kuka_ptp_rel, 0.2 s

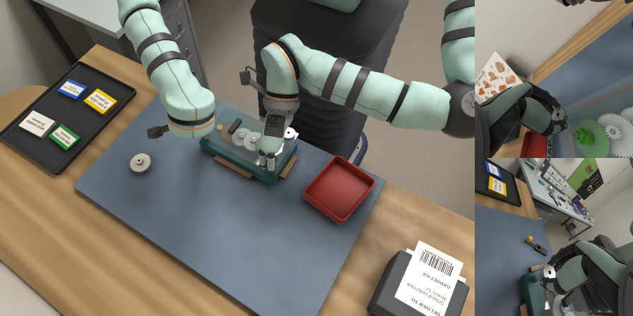R joints 79 21 -82 66 153 -140 -99, 431 -79 921, 0 0 -100, -82 -57 0, 21, tips 13 22 104, 18 56 105, 3 55 105. L joints 55 35 -68 116 70 -129 147, 431 89 920, 0 0 -100, -94 -34 0, 21, tips 12 -22 104, 18 -56 106, 3 -54 105. Torso joints 313. Base. Camera 734 285 1558, -37 -34 -86, -55 83 -10

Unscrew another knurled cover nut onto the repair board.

R: GRIP(5.9)
R: SET_thumb({thumb_x 0.1, thumb_y -3.3, thumb_z 1.2})
R: SET_index({index_x 0.0, index_y 2.2, index_z 1.0})
L: GRIP(5.8)
L: SET_thumb({thumb_x -1.0, thumb_y 5.4, thumb_z 2.1})
L: SET_index({index_x -0.3, index_y -3.9, index_z 2.0})
L: SET_middle({middle_x -1.0, middle_y -2.6, middle_z 2.0})
